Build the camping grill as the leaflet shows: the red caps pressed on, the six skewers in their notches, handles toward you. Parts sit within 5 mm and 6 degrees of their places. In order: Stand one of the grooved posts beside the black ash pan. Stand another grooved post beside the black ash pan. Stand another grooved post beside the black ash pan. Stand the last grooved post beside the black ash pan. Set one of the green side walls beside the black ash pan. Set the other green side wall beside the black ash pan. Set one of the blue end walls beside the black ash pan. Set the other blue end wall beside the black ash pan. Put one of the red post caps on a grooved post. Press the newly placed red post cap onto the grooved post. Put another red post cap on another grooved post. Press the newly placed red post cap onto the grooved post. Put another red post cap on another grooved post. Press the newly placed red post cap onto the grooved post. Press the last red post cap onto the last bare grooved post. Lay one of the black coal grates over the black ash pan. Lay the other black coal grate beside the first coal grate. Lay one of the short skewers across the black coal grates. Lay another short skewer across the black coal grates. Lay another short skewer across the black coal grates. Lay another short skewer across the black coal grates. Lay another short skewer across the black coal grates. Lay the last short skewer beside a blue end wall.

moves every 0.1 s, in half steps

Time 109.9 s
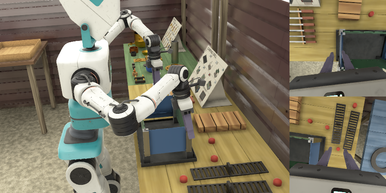C525 R544678527516599502510501400050e483624468 L512679649505600500530499405034e473595711

R564572563498500510500 L508476567498440490500
R566574562499500508500 L509478569496436489500
R565574561500498509500 L509478569496436489500
R565572561500498509500 L509478569496438489500e440514532
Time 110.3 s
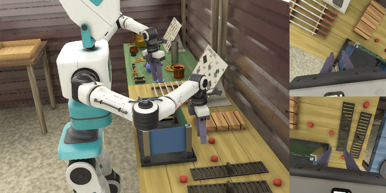C525 R558695541507600501510501401050e500630483 L514673664513599500571491430034e459599720

R566574562499500508500 L509478569494438489500
R565572560499500508500 L508476567492438488500
R555572553499500506500 L508478565492440488500
R545570542500500504500 L508480561491446490500
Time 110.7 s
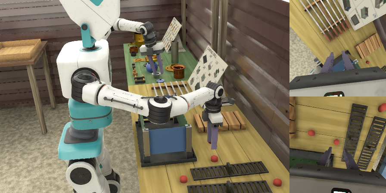C525 R571711553499600500510500401050e511636505 L516668679521598502594480471034e446605726

R528562526 L506484546492460492500
R513548510 L504490530495474496500
R506526501 L502494514499486497500
R503508499
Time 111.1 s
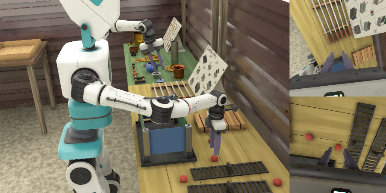C525 R573720556499600500510501401050e513641513 L517666685524597502596476489034e440609728

L500500500500500500500
R500500500500500500500
hold
hold
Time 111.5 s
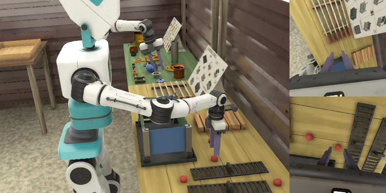C525 R573720556499600500510501401050e513641513 L517666685524597502596476489034e440609728

R502524496
R502546495499500497500
R501554498
R500546500500500500500
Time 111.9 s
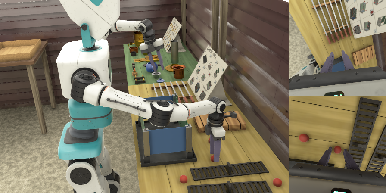C525 R574729555500600500510500401050e512645514 L517666685524597502596476488034e440609728

R500526500
hold
hold
R501500498500500500460
R500500500500500500460
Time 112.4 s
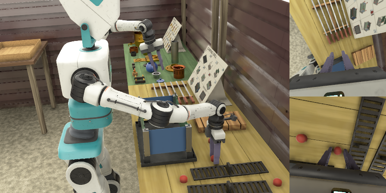C525 R574731555500600500510500401050e512646516 L517666685524597502596476488034e440609728

R499500502500500500460
R500500500
R501500498500500500465
hold
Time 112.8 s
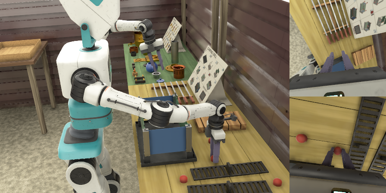C525 R574731555500600500510500401033e512646516 L517666685524597502596476488034e440609728

hold
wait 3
R500472500500498500500
R499442502500494500500
R495422502500482500500
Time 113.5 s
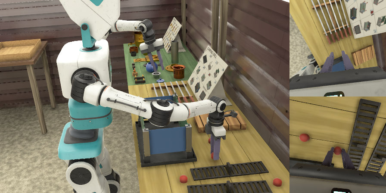C525 R574725555500600500512500401033e513643514 L517666685524597502596476488034e440609728

R490414502500466500500
R485410504500450500500
R483410503499440502500
R481410503499436502500
